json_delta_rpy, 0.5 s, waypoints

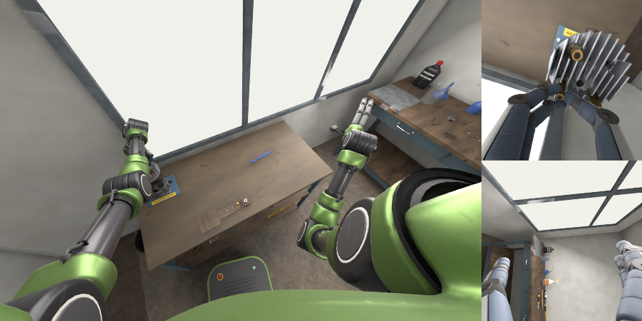R 548 -612 536, 77 -64 0, 0 0 100, 126, tips 0 -87 139, 12 86 140, -12 85 140. L 722 367 274, 13 -1 -99, -49 87 -7, 0, tips 0 10 144, 12 -9 146, -12 1 142. Base. Camera 107 -14 1029, 56 -12 -82, -22 -98 0

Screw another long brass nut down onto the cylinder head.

{"right": {"position": {"x": -0.7, "y": -0.9, "z": -0.2}, "rotation": {"roll": 0.1, "pitch": 0.0, "yaw": 0.0}, "thumb": {"thumb_x": 0.0, "thumb_y": 0.1, "thumb_z": 0.0}, "index": {"index_x": 0.0, "index_y": 1.0, "index_z": -0.8}, "middle": {"middle_x": 0.0, "middle_y": 0.2, "middle_z": -0.6}}, "left": {"position": {"x": 2.6, "y": -2.0, "z": 1.7}, "rotation": {"roll": -0.4, "pitch": 7.5, "yaw": -68.9}, "thumb": {"thumb_x": 0.0, "thumb_y": -10.2, "thumb_z": -4.5}, "index": {"index_x": 0.0, "index_y": 10.2, "index_z": -4.2}, "middle": {"middle_x": 0.0, "middle_y": -1.0, "middle_z": 1.0}}, "base": {"forward": 0.1, "left": 0.0, "turn_left": 0.0}}
